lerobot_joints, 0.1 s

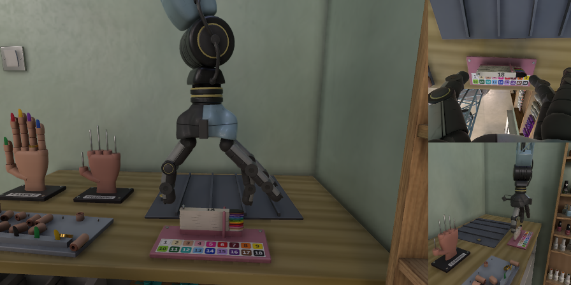R joints 45 37 -17 121 24 24 24, 338 -474 94, 0 -2 -100, -26 -97 2, 131, tips 0 -78 176, 30 125 157, 0 76 178, -30 125 157. Torso joints 541. Base. Camera -134 -397 284, 97 -18 -18, -18 -98 0
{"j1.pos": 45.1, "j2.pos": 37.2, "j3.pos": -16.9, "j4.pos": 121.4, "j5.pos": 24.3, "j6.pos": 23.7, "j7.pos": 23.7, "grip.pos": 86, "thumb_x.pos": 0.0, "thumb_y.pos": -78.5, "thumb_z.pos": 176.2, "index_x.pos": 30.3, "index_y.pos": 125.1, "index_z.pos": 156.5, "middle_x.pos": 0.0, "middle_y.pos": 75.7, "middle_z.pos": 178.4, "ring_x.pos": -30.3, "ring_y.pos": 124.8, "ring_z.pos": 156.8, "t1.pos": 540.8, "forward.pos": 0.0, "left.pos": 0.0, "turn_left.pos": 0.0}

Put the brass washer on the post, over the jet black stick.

{"j1.pos": 43.1, "j2.pos": 36.3, "j3.pos": -17.9, "j4.pos": 121.2, "j5.pos": 23.8, "j6.pos": 25.1, "j7.pos": 25.3, "grip.pos": 76, "thumb_x.pos": 0.0, "thumb_y.pos": -71.5, "thumb_z.pos": 176.2, "index_x.pos": 30.3, "index_y.pos": 125.2, "index_z.pos": 156.4, "middle_x.pos": 0.0, "middle_y.pos": 65.8, "middle_z.pos": 178.4, "ring_x.pos": -30.3, "ring_y.pos": 124.8, "ring_z.pos": 156.9, "t1.pos": 540.8, "forward.pos": -0.1, "left.pos": 0.0, "turn_left.pos": 0.0}
